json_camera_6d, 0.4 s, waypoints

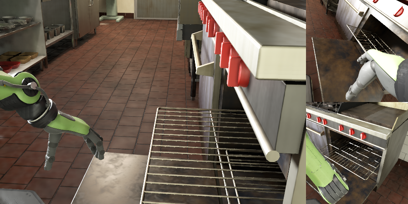R -190 133 778, -2 92 39, 83 -20 52, 96, tips 15 -12 123, 21 106 124, 4 106 125, -13 107 122. Camera 680, 1 -93 -37
{"arm": {"position": [-0.190, 0.133, 0.778], "rotation": [-0.552, -0.337, 0.762, 0.833, -0.198, 0.516], "gripper": 0.096, "thumb": [0.015, -0.012, 0.123], "index": [0.021, 0.106, 0.124], "middle": [0.004, 0.106, 0.125], "ring": [-0.013, 0.107, 0.122]}}

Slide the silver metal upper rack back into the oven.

{"arm": {"position": [-0.140, 0.148, 0.849], "rotation": [-0.110, -0.516, 0.850, 0.988, 0.038, 0.151], "gripper": 0.096, "thumb": [0.015, -0.012, 0.123], "index": [0.021, 0.106, 0.124], "middle": [0.004, 0.106, 0.125], "ring": [-0.013, 0.107, 0.122]}}
